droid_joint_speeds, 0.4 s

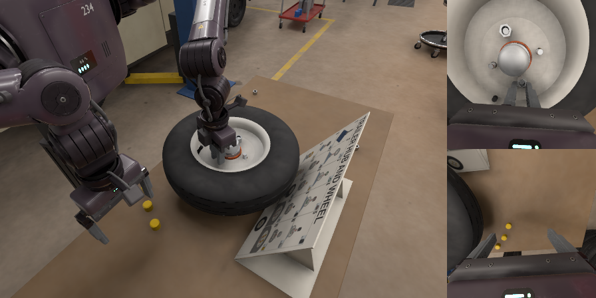R joints 133 66 -133 136 -76 10 -11, 338 -261 221, -1 1 -100, -25 -97 -1, 110. L joints 105 9 -116 97 -65 12 52, 439 -5 158, 0 0 -100, 82 -58 0, 18. Torso joints 785. Base. Camera 624 -442 664, -25 66 -71, 95 32 -4

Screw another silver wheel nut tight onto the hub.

[0.00, 0.00, 0.00, 0.00, 0.00, 0.00, 0.00, 0.00, 0.17, -0.04, -0.19, 0.08, 0.22, 0.11, -1.41, 0.70, -0.001, 0.000, 0.000, 0.000]
